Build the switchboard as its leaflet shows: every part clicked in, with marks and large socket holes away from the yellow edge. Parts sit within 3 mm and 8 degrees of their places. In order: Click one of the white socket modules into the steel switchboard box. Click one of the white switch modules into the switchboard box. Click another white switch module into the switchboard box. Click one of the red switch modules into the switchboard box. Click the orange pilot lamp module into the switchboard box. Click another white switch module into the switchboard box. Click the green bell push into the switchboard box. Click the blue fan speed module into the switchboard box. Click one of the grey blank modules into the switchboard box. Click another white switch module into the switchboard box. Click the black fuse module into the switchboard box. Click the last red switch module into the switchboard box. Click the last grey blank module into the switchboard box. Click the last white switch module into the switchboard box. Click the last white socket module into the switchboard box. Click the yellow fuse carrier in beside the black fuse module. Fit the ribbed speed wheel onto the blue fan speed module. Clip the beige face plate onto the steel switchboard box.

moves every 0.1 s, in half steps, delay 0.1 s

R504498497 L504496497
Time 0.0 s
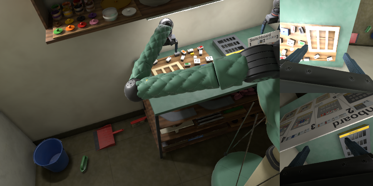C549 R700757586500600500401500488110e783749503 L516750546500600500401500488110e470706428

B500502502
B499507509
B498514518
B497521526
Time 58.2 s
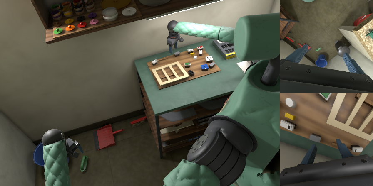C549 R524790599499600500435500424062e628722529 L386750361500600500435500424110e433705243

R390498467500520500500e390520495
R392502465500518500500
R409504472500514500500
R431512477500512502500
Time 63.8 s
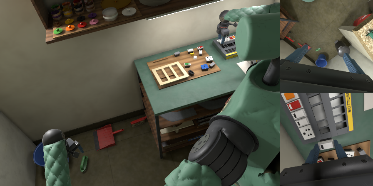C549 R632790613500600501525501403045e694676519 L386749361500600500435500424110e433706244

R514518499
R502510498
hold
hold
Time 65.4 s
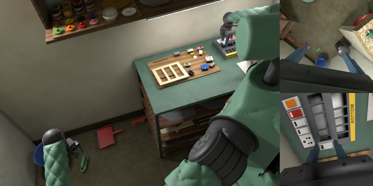C549 R633795614500600500527500404045e693680519 L386749361500600500435500424110e433706244

R500522498502500500500
R500524496
R502524496
R502526498
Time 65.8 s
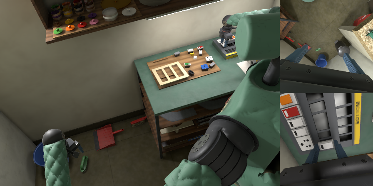C549 R633800614500600501527501404045e692683519 L386749361500600500435500424110e433706244

R502530498
R502530496
R502524496
R502512496
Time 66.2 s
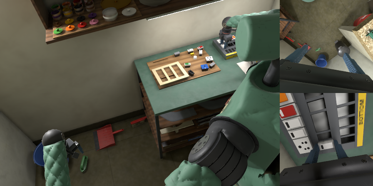C549 R633803614500600501527501404045e691687519 L386750360500600500435500424110e433706244

R502500496
R502498496
R502496496
hold
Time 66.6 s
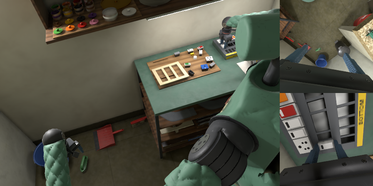C549 R633803614500600500527501404045e691685519 L386749361500600500435500424110e433706244

hold
R502496496500500500510
hold
hold
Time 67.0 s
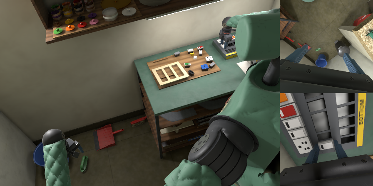C549 R633803614499600500527501404046e691685519 L386749361500600500435500424110e433706244

hold
R500492498
R500478498
R494460494500502500500
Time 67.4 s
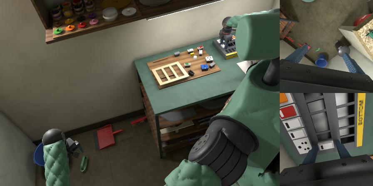C549 R634801614499600500527500404055e692684519 L386749361500600500435500424110e433706244

R469446479500518500500
R438444463500536500500
R414462450500552500500
R397480443500566500500
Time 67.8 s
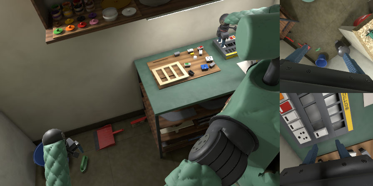C549 R618791605500600501495501400055e693679519 L386749361500600500435500424110e433706244

R391492441500574500500
R391496441500578500500e469546511
R389498437498582502500
R391496441500582502500
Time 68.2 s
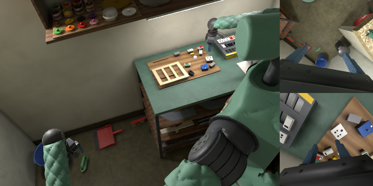C549 R594791593500600501439500421055e688686521 L386749361500600500435500424110e433706244

R391498437500584500500
R393496439500580500500
R389498439500576502500
R393500441500570502500
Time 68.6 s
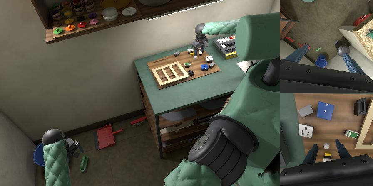C549 R573791581500600501407501462055e679699523 L386749361500600500435500424110e433706244

R409504448500558502500
R428512459500544500500
R459518476500524500500
R488518491500508502500e476522503
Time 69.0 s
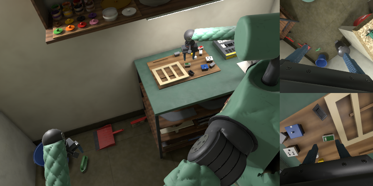C549 R557794573500600501400501495055e670711523 L386750361500600500435500424110e433706244

R500512496
hold
R502498498500500500500
hold
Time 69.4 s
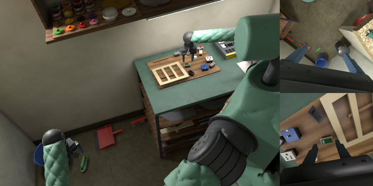C549 R556796573500600501400500496055e670711523 L386749361500600500435500424110e433706243

R502502498
R500516502
R500530504500502500500
R500536502
R502534500
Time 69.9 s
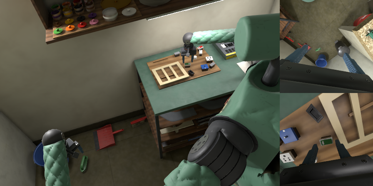C549 R556801573500600500400500497055e668714523 L386750361500600500435500424110e433706244

R502522500500500500500
R500512498
R500502498
R502498498500500500460
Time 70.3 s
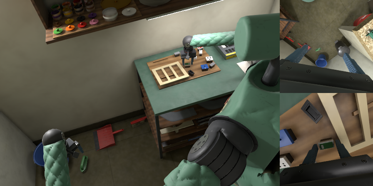C549 R556806573500600500400500496055e667716522 L386749361500600500435500424110e433706244

R502498500500500500460
R502498500500500500460
R502496500500500500460
R502494498500500500490
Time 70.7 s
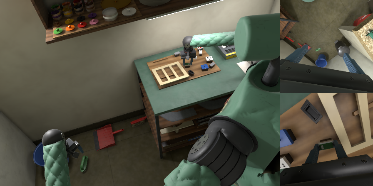C549 R556806573500600500400500496045e667716522 L386749361500600500435500424110e433706244

R502480498500500500490
R504460500500498500490
R514430505500492500500
R531414513500480500500
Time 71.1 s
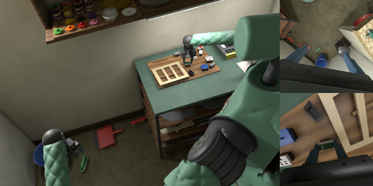C549 R557798574500600500400500494045e669712523 L386750361500600500435500424110e433706244

R565426529500462500500
R594458544500448500500
R607478551500440500500
R611490553500434500500
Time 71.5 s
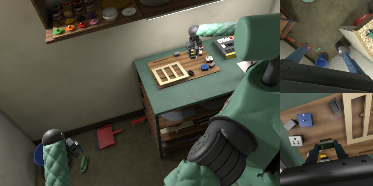C549 R575787583500600500409500458045e681696523 L386749361500600500435500424110e433706243

R615496555500428500500
R611496553500426500500
R609496551500426498500
R609496551500426498500
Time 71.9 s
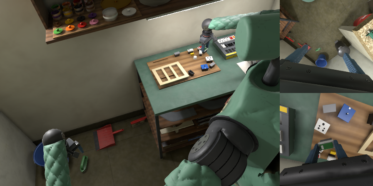C549 R597787594500600500440500420045e690683520 L386749361500600500435500424110e433706244

R611496553500428500500
R613496553500428500500
R611496553502432500500
R604500547502440500500
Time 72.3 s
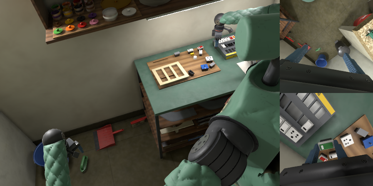C549 R624788608500600500496500400045e694675519 L386749361500600500435500424110e433706244

R590506542502450500500
R574514533500462498500
R541518518500478498500
R516518505502490500500
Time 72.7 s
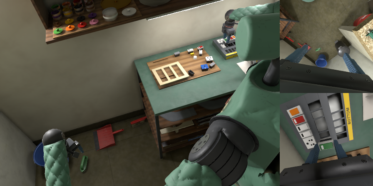C549 R640791616500600499525499403045e695676519 L386749361500600500435500424110e433706244

R504510498
hold
hold
R500494496
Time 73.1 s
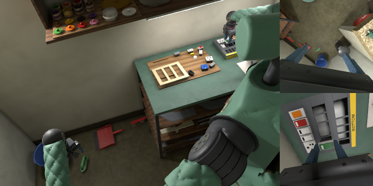C549 R640793616500600500526500404045e695676518 L386749361500600500435500424110e433706244

R500496496
R500504496
R498514496
R498520496
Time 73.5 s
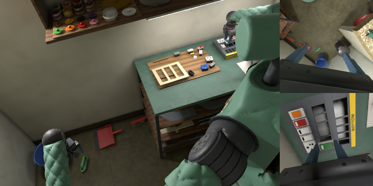C549 R640794616500600500526500404045e694678519 L386749361500600500435500424110e433706244

R500520496
R500522496
R500524498e482530507
R500528496
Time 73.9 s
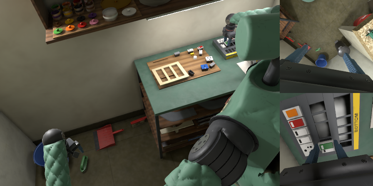C549 R640800616500600500526500403045e693682519 L386749361500600500435500424110e433706244

R500528496
R500528496
R500524496
R500510496
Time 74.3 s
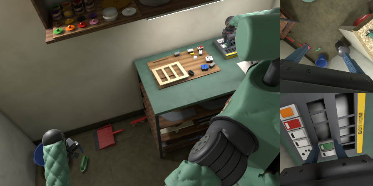C549 R640803616500600501526500403045e692684519 L386750361500600500435500424110e433706244

R500498496
R500494496
hold
hold
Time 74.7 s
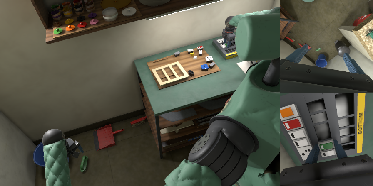C549 R640803616500600500526500404045e692683519 L386749361500600500435500424110e433706244

hold
R500494496500500500510
hold
hold
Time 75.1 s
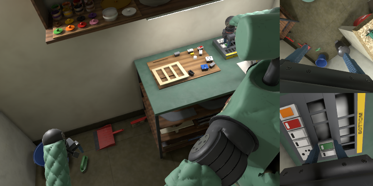C549 R640803616500600500526500403046e692683519 L386749361500600500435500424110e433706244

hold
R500492498500500500507
R500478498
R496460494
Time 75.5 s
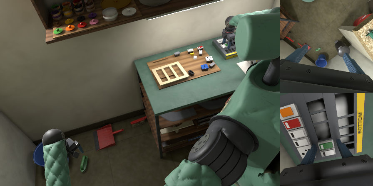C549 R640801616500600500526500404062e692682519 L386749361500600500435500424110e433706244

R475446471
R449444444500504500500
R428458423500508500500
R418480412500508502500
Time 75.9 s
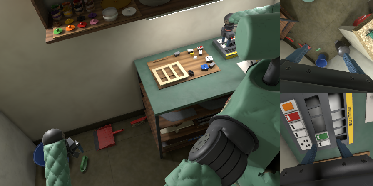C549 R632792608500600501524500403062e696672518 L386749361500600500435500424110e433706244

R412494408498508502500
R410496408498510500500
R410498408498512500500
R412498408500510500500
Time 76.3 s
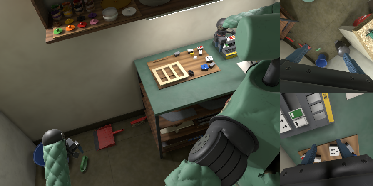C549 R610791586500600500516500401062e696671518 L386749361500600500435500424110e433706244

R412498408500508502500
R414498412500508502500
R426504421498508500500
R443510439498506500500
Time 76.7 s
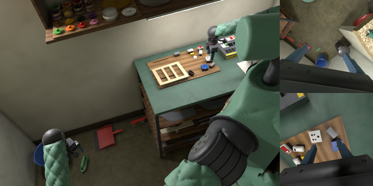C549 R593791569500600500510500401062e694678519 L386749361500600500435500424110e433706244

R466516464
R487520485
R498514496
hold
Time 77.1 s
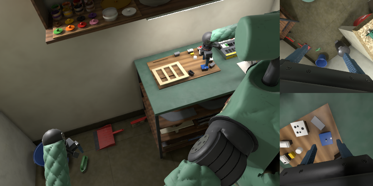C549 R587796562500600500508500400062e692684519 L386749361500600500435500424110e433706244

R502496498
hold
hold
hold
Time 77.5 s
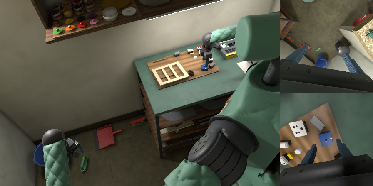C549 R587796562500600500509500400062e692684519 L386749361500600500435500424110e433706244

hold
R502496500
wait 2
R502498498
hold
R502508498502500500500
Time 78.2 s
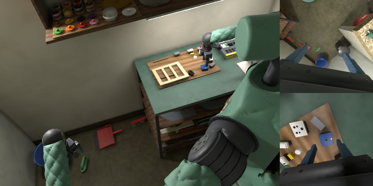C549 R587796562500600500509500400062e692684519 L386749361500600500435500424110e433706244

R502526498
R500540496
R500542498
R502532498
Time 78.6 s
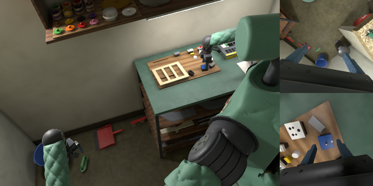C549 R587805562500600500509500400062e690689519 L386749361500600500435500424110e433706244

R502514498
R500504498502500500460
R500498498502500500460
R502496498500500500460
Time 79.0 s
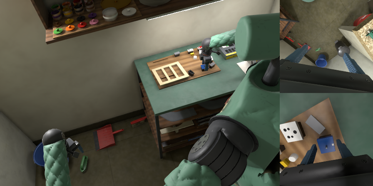C549 R587806562500600501509501400047e690690519 L386749361500600500435500424110e433706244

R502496498500502500460
R500498498500502500490
R500498498500500500490
R502488498500500500490
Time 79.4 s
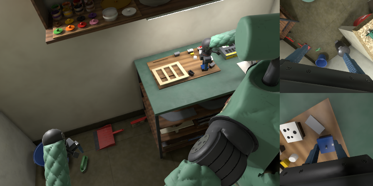C549 R587806562500600500508500400045e690691519 L386749361500600500435500424110e433706244

R502474498
R504448502500506500500
R512420507500518500500
R529418521500538500500
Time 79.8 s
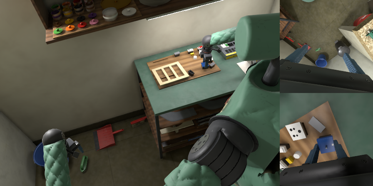C549 R589794564500600501497501400045e692683519 L386749361500600500435500424110e433706244

R552442542500564500500
R565464555500582502500
R567480559500586502500
R565492555500584500500
